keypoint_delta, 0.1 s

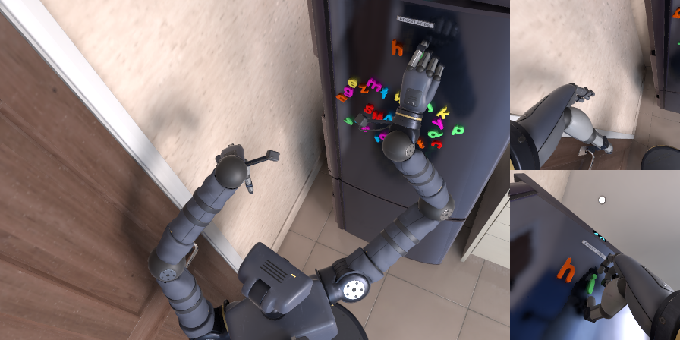R 225 845 722, 47 0 89, 0 -100 0, 33, tips 16 14 108, 15 81 109, 6 43 74, -10 40 66, -21 40 59. L -246 1058 573, 0 100 0, 28 0 -96, 96, tips 15 12 123, 21 -106 124, 4 -106 125, -13 -107 122, -28 -104 102. Camera 2397, -18 87 47, 98 20 0

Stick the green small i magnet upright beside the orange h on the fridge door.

R497500493501505500501496501t500500500i500499500m500500500r500500500l500500500 L501500501
